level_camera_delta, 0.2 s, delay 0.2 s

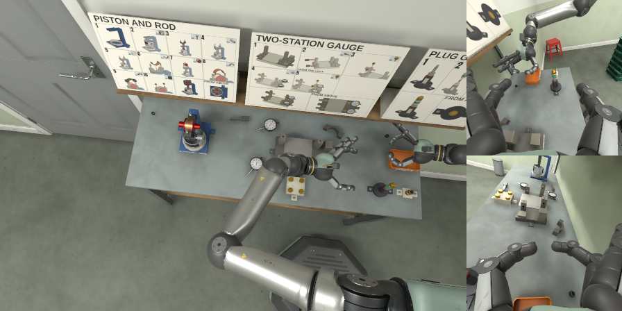R 596 1162 354, -90 39 22, 10 -30 95, 20, tips 0 -20 129, 23 103 129, 0 18 131, -23 103 129. L 406 1056 247, 96 26 -1, -8 25 -96, 106, tips 0 63 145, 23 -103 129, 0 -61 147, -23 -102 129. Base. Camera 1307, 0 96 27, 100 0 0

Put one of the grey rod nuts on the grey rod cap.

R498500500500500500500t500500500i500500501m500500499r500500501 L498500500500500500501t500500500i500500500m500500500r500500500 B500489500
